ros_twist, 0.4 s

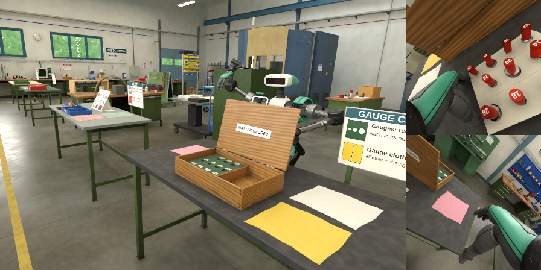R 470 -208 441, 0 0 -100, 100 0 0, 96, tips 15 -12 123, 21 106 124, 4 106 125, -13 107 122, -28 104 102. L 562 407 18, 1 0 -100, -98 -21 -1, 96, tips 13 9 123, 16 -108 123, 4 -106 125, -13 -107 122, -28 -104 102. Base. Camera 1863 1218 573, -62 -75 -25, -78 63 3

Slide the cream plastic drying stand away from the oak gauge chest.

right_twist: {linear: {x: 0.000, y: 0.000, z: 0.000}, angular: {x: 0.00, y: 0.00, z: 0.00}}
right_gripper: {position: 0.096}
right_thumb: {thumb_x: 0.000, thumb_y: 0.000, thumb_z: 0.000}
right_index: {index_x: 0.000, index_y: 0.000, index_z: 0.000}
right_middle: {middle_x: 0.000, middle_y: 0.000, middle_z: 0.000}
right_ring: {ring_x: 0.000, ring_y: 0.000, ring_z: 0.000}
right_little: {little_x: 0.000, little_y: 0.000, little_z: 0.000}
left_twist: {linear: {x: 0.004, y: -0.092, z: 0.001}, angular: {x: 0.01, y: 0.00, z: -0.08}}
left_gripper: {position: 0.096}
left_thumb: {thumb_x: 0.006, thumb_y: -0.006, thumb_z: 0.001}
left_index: {index_x: 0.007, index_y: 0.004, index_z: 0.002}
left_middle: {middle_x: 0.000, middle_y: 0.000, middle_z: 0.000}
left_ring: {ring_x: 0.000, ring_y: 0.000, ring_z: 0.000}
left_little: {little_x: 0.000, little_y: 0.000, little_z: 0.000}
cmd_vel: {linear: {x: 0.000, y: -0.001}, angular: {z: -0.002}}
